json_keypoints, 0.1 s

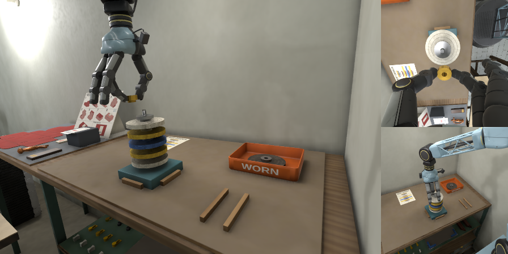R 631 155 257, 0 0 -100, -99 16 0, 29, tips 0 -27 175, 30 95 176, 0 25 177, -30 96 176. Base. Camera 230 -311 278, 81 54 -22, 54 -84 -7
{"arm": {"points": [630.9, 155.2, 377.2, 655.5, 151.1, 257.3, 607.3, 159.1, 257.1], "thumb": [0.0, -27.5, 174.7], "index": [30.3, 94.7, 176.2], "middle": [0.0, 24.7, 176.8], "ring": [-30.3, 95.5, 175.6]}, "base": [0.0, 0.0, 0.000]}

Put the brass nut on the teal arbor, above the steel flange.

{"arm": {"points": [631.1, 117.3, 374.6, 648.3, 117.7, 254.6, 614.0, 116.9, 254.6], "thumb": [0.0, -6.1, 166.3], "index": [30.3, 94.8, 176.1], "middle": [0.0, -7.3, 162.8], "ring": [-30.3, 94.2, 176.1]}, "base": [-0.1, 0.0, -0.001]}
